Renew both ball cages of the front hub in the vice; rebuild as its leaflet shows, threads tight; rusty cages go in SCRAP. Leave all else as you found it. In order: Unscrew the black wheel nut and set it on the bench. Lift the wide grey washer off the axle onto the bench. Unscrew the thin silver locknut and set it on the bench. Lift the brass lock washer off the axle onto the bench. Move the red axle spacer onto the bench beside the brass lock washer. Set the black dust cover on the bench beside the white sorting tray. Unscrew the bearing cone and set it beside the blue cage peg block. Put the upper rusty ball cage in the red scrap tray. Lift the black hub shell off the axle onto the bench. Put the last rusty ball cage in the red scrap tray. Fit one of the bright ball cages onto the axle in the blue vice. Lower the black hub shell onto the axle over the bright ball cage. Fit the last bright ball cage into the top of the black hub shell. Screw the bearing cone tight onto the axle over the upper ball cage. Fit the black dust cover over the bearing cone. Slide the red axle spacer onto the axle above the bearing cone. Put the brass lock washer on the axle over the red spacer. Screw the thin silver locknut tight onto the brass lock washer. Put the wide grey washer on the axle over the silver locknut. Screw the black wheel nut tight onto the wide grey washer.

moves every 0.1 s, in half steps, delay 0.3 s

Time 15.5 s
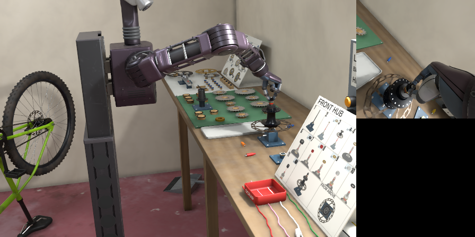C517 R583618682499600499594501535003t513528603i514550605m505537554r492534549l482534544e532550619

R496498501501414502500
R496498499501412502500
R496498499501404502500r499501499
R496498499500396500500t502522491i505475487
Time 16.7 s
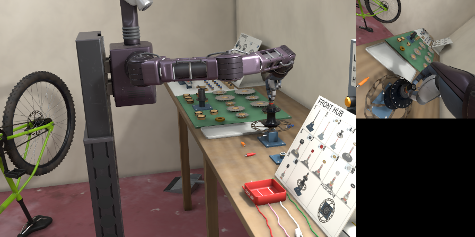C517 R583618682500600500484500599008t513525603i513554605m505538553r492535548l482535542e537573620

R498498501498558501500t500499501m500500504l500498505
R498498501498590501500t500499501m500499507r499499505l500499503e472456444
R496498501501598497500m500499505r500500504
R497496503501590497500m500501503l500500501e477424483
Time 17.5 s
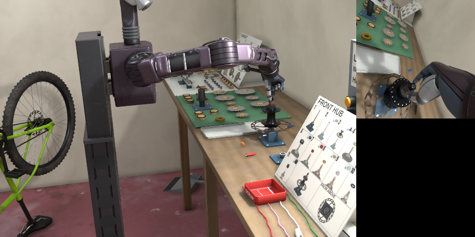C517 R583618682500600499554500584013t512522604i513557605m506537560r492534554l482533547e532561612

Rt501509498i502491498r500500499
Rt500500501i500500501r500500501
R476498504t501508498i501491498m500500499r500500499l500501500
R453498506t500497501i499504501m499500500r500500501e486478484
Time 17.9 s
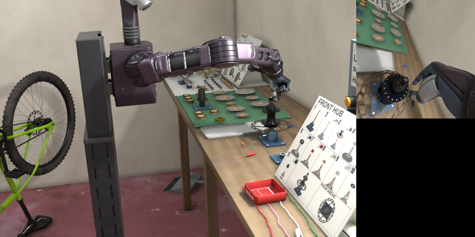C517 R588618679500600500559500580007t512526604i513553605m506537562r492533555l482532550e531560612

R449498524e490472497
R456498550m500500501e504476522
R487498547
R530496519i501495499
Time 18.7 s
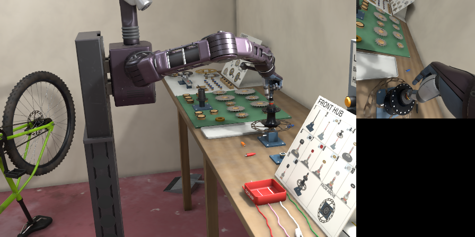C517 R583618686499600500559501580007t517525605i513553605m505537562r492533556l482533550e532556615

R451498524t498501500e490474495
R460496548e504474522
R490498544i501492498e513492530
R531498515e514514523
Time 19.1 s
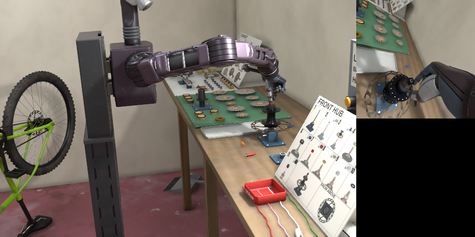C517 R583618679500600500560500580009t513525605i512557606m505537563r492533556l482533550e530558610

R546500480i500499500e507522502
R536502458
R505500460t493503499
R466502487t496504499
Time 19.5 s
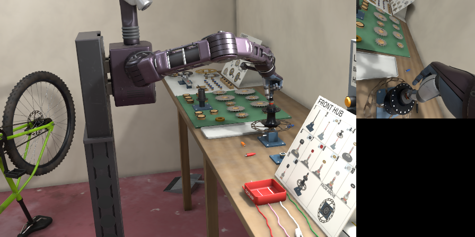C517 R583618685499600500559501580008t517524605i513552605m505537563r492533556l482533550e532556615

R449496524
R459496546t500501500
R492498543t501500500i501492498
R533498514
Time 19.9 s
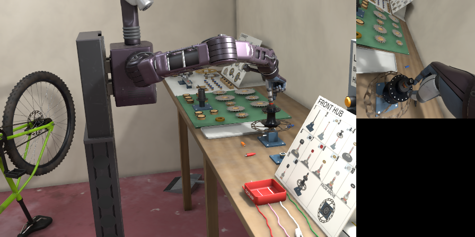C517 R583618679500600500560500580009t512526605i512557606m505537563r492533556l482533550e530558610

R546502481i500499500e508518506
R535502456t499500500e497514484
R503500461
R466500487t494504499
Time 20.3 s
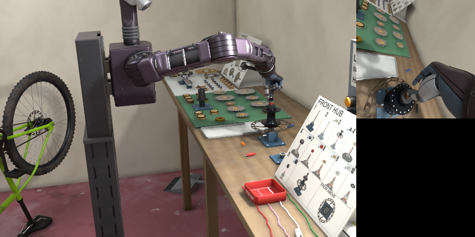C517 R584618685499600500559501580008t518524605i513552605m505537563r492533556l482533550e532557614

R451496524t498501500
R459498546
R488500544t501500500
R531498517i501496499
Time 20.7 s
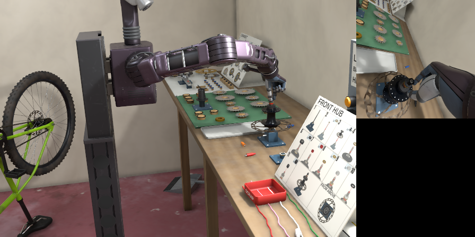C517 R583618679500600500560500580009t512525605i512557606m505537563r492533556l482533550e530557610

R548500481
R538500457e497516484
R503500461i500501500
R466500487t494504499
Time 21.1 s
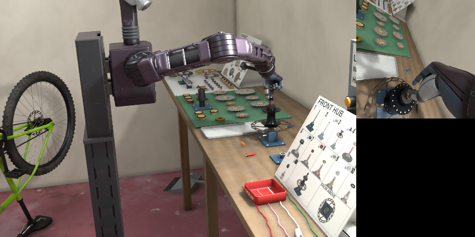C517 R584617685499600500559501580009t517524605i513553605m505537563r492533556l482533550e532557614

R450498522t498501499
R459498546
R490498544t501500500i501492499
R531496517
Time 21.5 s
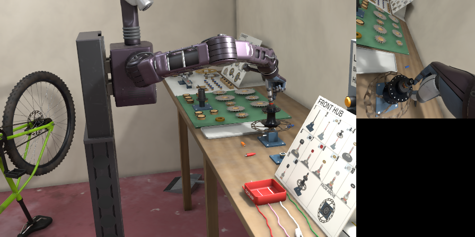C517 R583618679500600500560500580009t512525605i512557606m505537563r492533556l482533550e530558610

R546500480i500499500e508518506
R537502455
R526502459
R511502483t495504499
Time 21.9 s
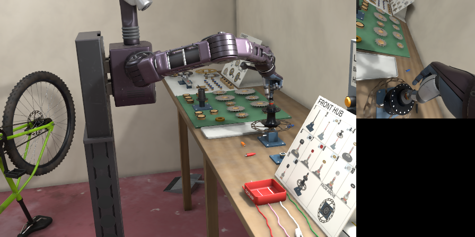C517 R584617685499600500559501580009t517524605i513553605m505537563r492533556l482533550e532557614

Rt499501500
hold
hold
R471498502
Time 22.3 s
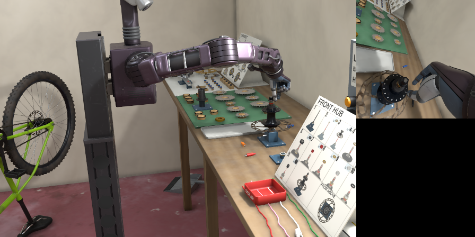C517 R588618679499600500559500580007t512526604i513553606m505537563r492533556l482533550e531559612

R448498508
R446498528
R465498546e506480523
R501500538i501491498e515498531
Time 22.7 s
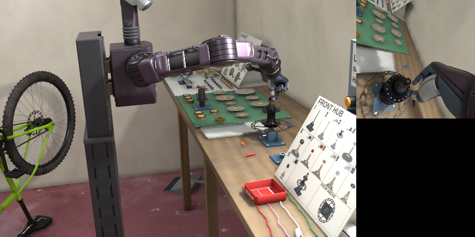C517 R585618679500600500560500580007t512525605i513553606m505537563r492533556l482533550e531559611

R538498510e514512523
R546502475i500499500
R529500456
R496500465t493505499
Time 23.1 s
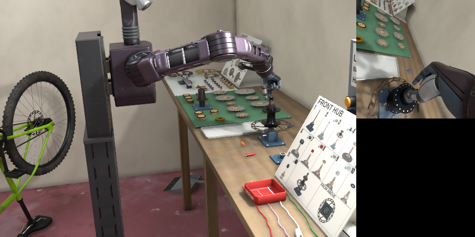C517 R582617686500600499560500580007t512525605i513553605m505537563r492533556l482533550e531555614

R460500495t497503499
R451496530
R464498549
R499498539i501491498
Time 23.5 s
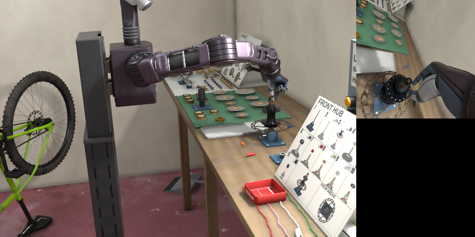C517 R585618679499600500560500580007t513525605i513553606m505537563r492533556l482533550e530558611

R537498508t500499500i500497499
R546500475e507520502
R531500455i500501500e496514482
R496502463t493504499e486498471
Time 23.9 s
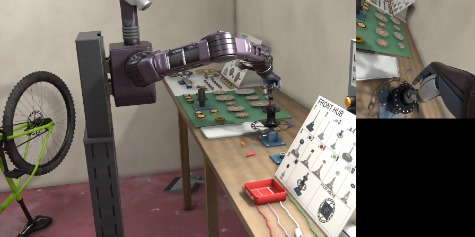C517 R582617686500600500560500580006t512526604i513553605m505537563r492533556l482533550e531556613

R460500495t497503499
R451496528t500501500
R464498549
R499498539i501491499
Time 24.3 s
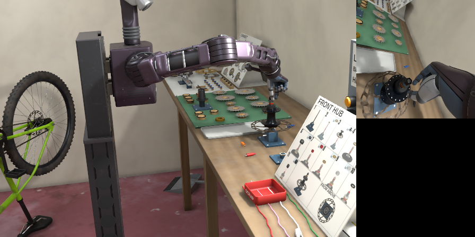C517 R585618679499600500560500580008t513525604i513553605m505537563r492533556l482533550e530558611

R538498510
R546500475i500499500
R529500456
R496502463t493505499e486498471
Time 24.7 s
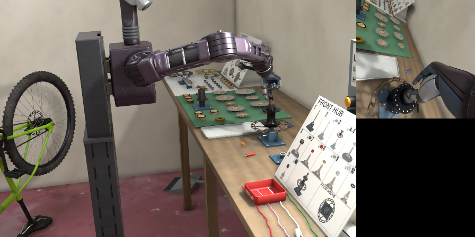C517 R582617686500600500560500580007t513525604i513553605m505537563r492533556l482533550e531555614

R459502493t496504499e484482478
R451496528t499501500e494476500
R464496549e505482521
R499498539i501491498e514500529
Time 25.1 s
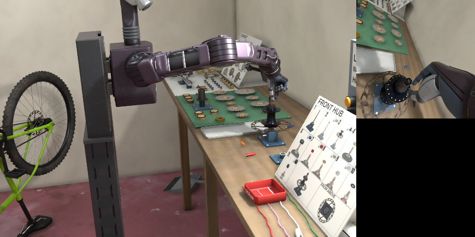C517 R585618679499600500560500580007t513525604i513553605m505537563r492533556l482533550e531559611

R536498511e514516521
R546502475i500499500e506524498
R531500455e495518479
R496500463i500501501e487504470
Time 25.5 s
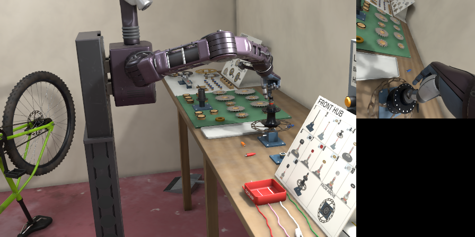C517 R582617686500600499560500580007t512525605i513553605m505537563r492533556l482533550e531555614

R460500495t497503499e483484476
R451498530
R464498549
R499498539i501492498
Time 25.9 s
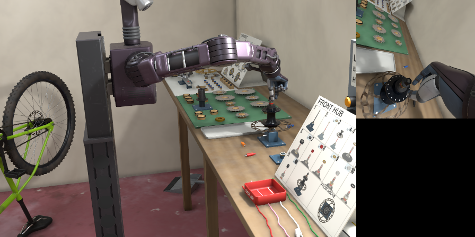C517 R585617679499600500560500580007t513525605i513553606m505537563r492533556l482533550e530558611

R537498508
R546500473t501499500
R531500455t498501500
R496502465i500501500
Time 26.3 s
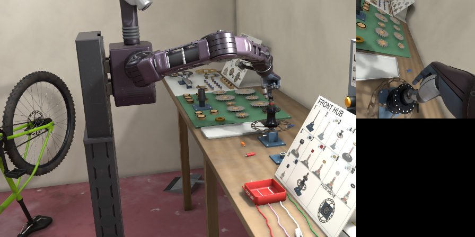C517 R582617686500600500560500580006t512526604i513553605m505537563r492533556l482533550e531555614

R460502495t497503500e484482478
R451496528t499501500e492472501
R464496549
R499498539i501491499
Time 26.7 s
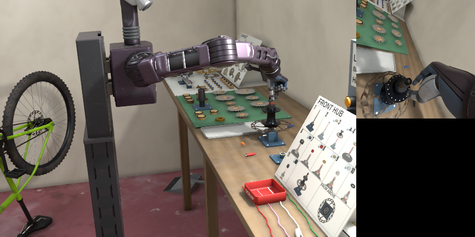C517 R585617679500600500560500580007t513525605i513553605m505537563r492533556l482533550e530559611

R537498508i500496500
R546502475i500499500
R535500456
R523500462
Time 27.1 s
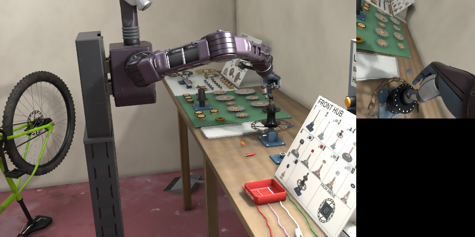C517 R582617686500600499560500580007t512526605i513553605m505537563r492533556l482533550e531555614

hold
hold
hold
hold
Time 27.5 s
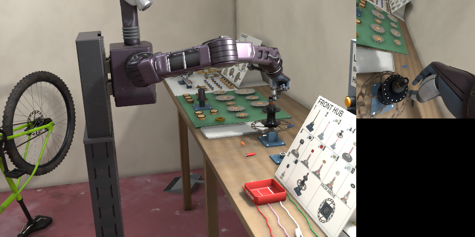C517 R588617679499600500559500580007t513525605i513553605m505537563r492533556l482533550e531560612

R473500501
R450500507e485478482
R447498529e492470501
R466498548
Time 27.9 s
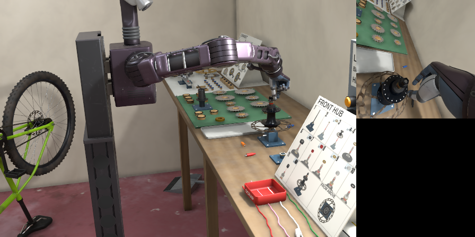C517 R587617679500600500560500580007t512525605i513553605m505537563r492533556l482533550e531560612

R502500535i501491499
R539498508i500497500
R546500475i500499500
R533500456t499497500i500505500
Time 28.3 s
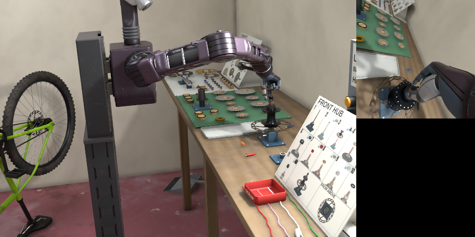C517 R580617685500600500560500580007t512526605i513554605m505537563r492533556l482533550e530555612

R518502466500498500500t497501499
R504500488
R499498503499498498500
R497498503
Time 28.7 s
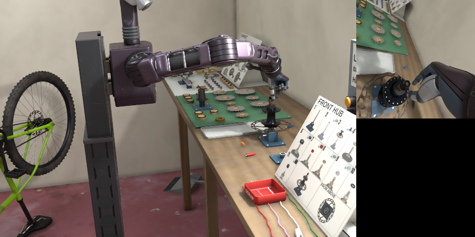C517 R587617679499600500560500580010t513523605i513554605m505537563r492533556l482533550e531559613

hold
hold
hold
R480498516500526500500
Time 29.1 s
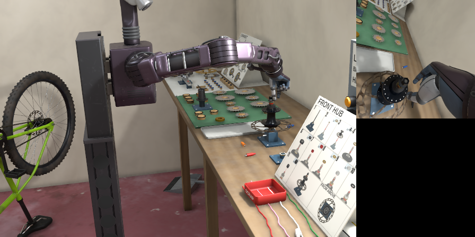C517 R588617679500600500558500581013t512521605i513557605m505537563r492533556l482533550e531560612

R464498525500550500500e492452513
R468496524500562500500e494454519
R485498512500560500500t500506500i500495500e499470522
R499498503502542499500e501482515
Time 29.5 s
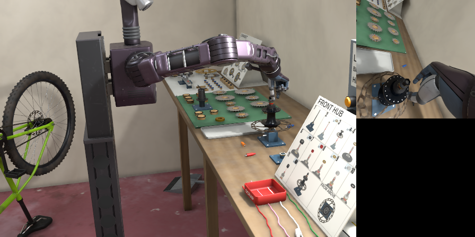C517 R586617680500600500567500574013t512521605i513557605m505537563r492533556l482533550e531558612

R500500500t500506500i500495500
Rt500505500i500494500
Rt500505500i500494500
Rt501505498i501494498m500500499r500500499
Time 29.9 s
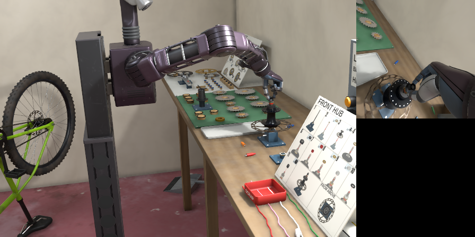C517 R583617682500600500588500547006t512526605i513553606m505537563r492533556l482533550e530551616

Rt501511496i502488495m500500497r500500498l500500498
Rt502517493i503484493r500500497
R497498503500494500500m500500497
R497498503498466501500t502517494i503484494m500500497r500500497l501500498
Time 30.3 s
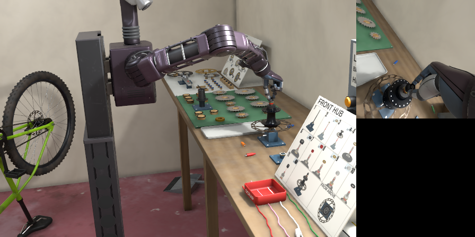C517 R583617682500600500588500547004t512528605i513551606m505537562r492533556l482533550e530551616

R497500503498436501500e501540474
R499500503500418500500m500500497r500500498l501501498e508576468
R499498503502412499500r500500498l500500498e512602474
R496498501502406499500e518610498
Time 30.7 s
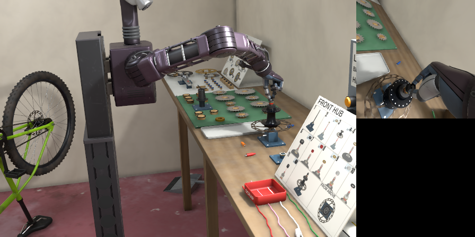C517 R583617682500600499580501560003t512529604i514551605m506537558r492533552l482533547e530551615

R496496501502424499500m500500498r500500498l500500498e515584512
R496492501500460500500
R496484501499488498500
R496478501t505516495m500500498r500501499l500501499
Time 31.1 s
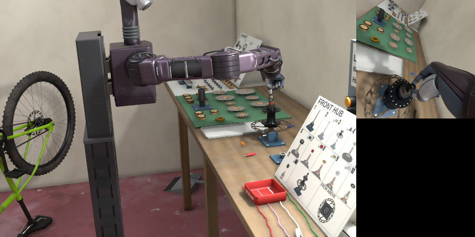C517 R583617682499600500531500595002t511529604i514551605m506537556r492533550l482533545e533569611

R496480501
hold
hold
Rm500501500r500501499
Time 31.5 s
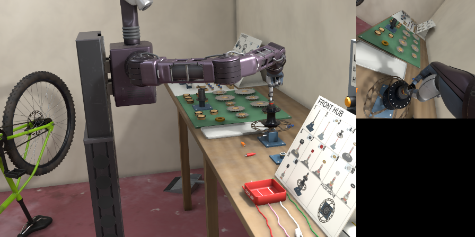C517 R583614682500600500521500598003t512529604i514551605m506537554r492534549l482534543e534573613

hold
R498498501
R496490499500502500500
R487482494500504500500
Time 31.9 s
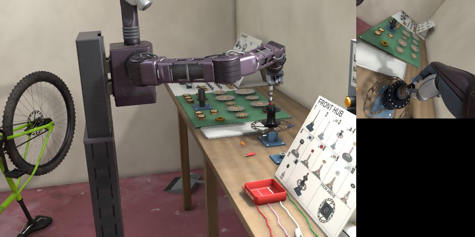C517 R583613682500600500521500598003t514529605i514551605m506538553r492535548l482535543e534573613

R471486483500508500500t502516494r499501499
R453496470500514500500
R433510454500524500500
R417524445500532500500
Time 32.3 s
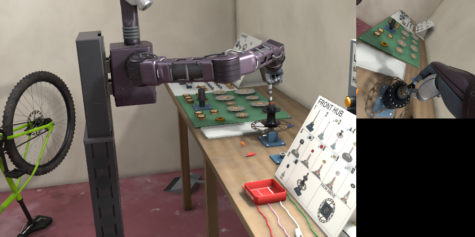C517 R582611681500600500523500597003t514529605i514551605m506538553r492535548l482535543e533572612

R414546443500540500500
R417568446498546501500
R429588455499548503500
R446600466501548502500
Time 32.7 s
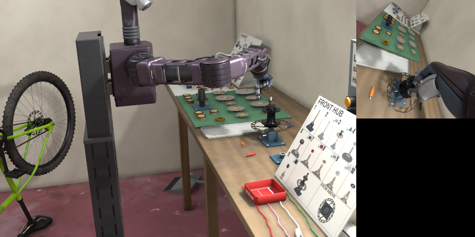C517 R568615671500600500541500591003t514529605i514551605m506538553r491536547l482535543e524572597

R462612475501548502500e476542481
R473612484500544500500
R482604491500536500500
R490592497500528500500
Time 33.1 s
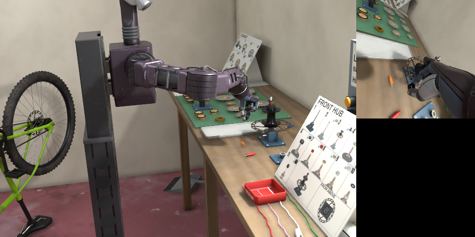C517 R555633662500600500569500572003t514529605i514551605m506538553r491536547l482535543e512578585

R496572499499518498500
R498556501499512498500
R498538501
R501524502t501512496i501488496
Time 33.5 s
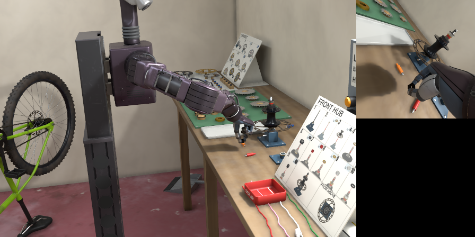C517 R552654660499600500584501554003t514529605i514551605m506538553r491536547l482535543e512588586

R501512502t500504499i500496499
R499502503500498500500t500499500i500501500
Rt500497500i500503500
Rt500495500i500505500
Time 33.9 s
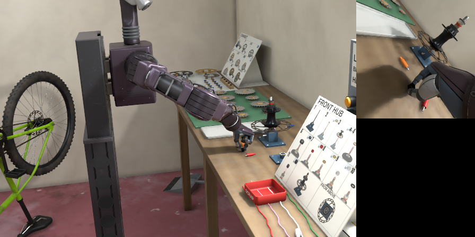C517 R552661660500600500586500551003t514529605i514551606m506538553r491536547l482535543e512593587

Rt500493500i500506500m500498503r500500503l500500502
Rt499495500i499503500m500500505r500499503l500499503
Rt499498500m500500505r500498506l500498505
Rm500500505r500499504
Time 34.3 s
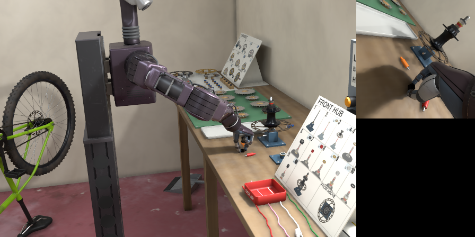C517 R552661660500600500586500552009t513525605i514555606m506538553r491536547l482535543e512594587

R500498500m500500502r500500503l500500502
R500482500m500500502r500500502l501500501
R499466503m499500502l501500501
R499460503r500500502
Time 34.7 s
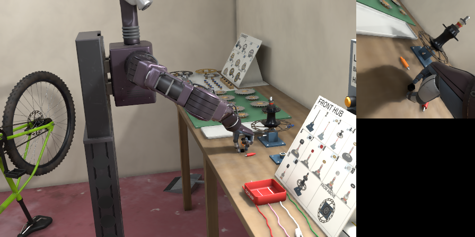C517 R552661660500600500586500552013t513521605i513558606m506537559r491534553l482533548e512594587

R498466501l500500501
R498478501m500500501r500500501l500500501
hold
hold
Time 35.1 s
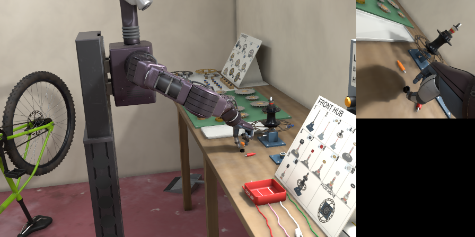C517 R552655660500600500586500552013t513521605i513558606m505537561r491534555l482533549e512591587

hold
hold
hold
R501500502
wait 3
Rt500499500i500501500
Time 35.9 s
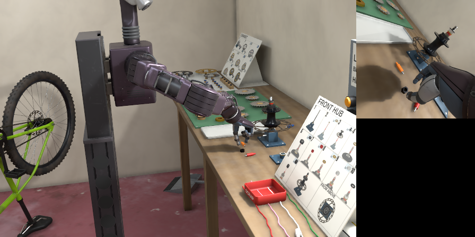C517 R552654660500600500586500552013t513521605i513558606m505537562r491534555l482533550e512590586

Rt500493501i500509501
Rt500481501i500520501
Rt500473499i500527498
Rt500475498i500523497
Rt500484497
hold
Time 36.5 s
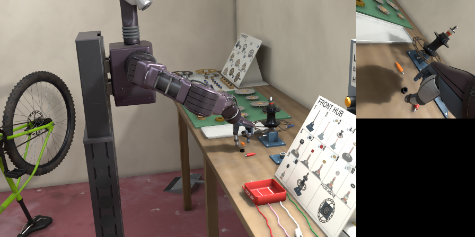C517 R552654660500600500586500552031t512510606i513571607m505537562r491534555l482533550e512590586

hold
hold
R501482502t500508500i500491501e501486497
R501464502501500502500t500514496i500488497e501476496
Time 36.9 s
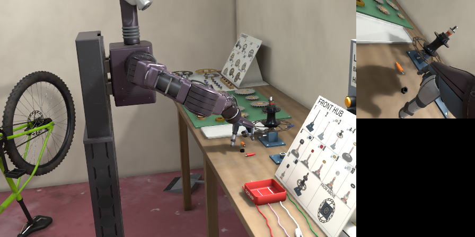C517 R552654660500600500586500552060t512490603i513589604m505537562r491534555l482533550e512590586

R501446504503500501500t500516489i500488493e498470494
R505434507505500502500t500513488i500488487
R510428509505500502500t501511491i501490490
R515430512506500504500t501510496i501490494
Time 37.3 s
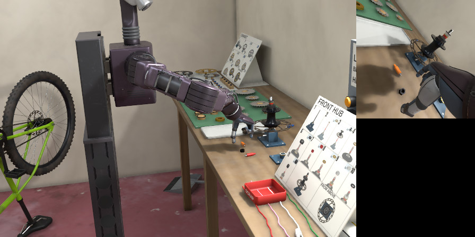C517 R552649660499600501586500552045t513500602i513578603m505537562r491534555l482533550e512588586

R521434516506500504500t500500499i500501501
R526436519506500504500t500506498i500494498m500500499r500500499l500500499
R531440523506500504500t500501499i500498499m500500501r500499500l501500500
R537444527506500504500t500505498i501493497m500500499r500500499l500500499
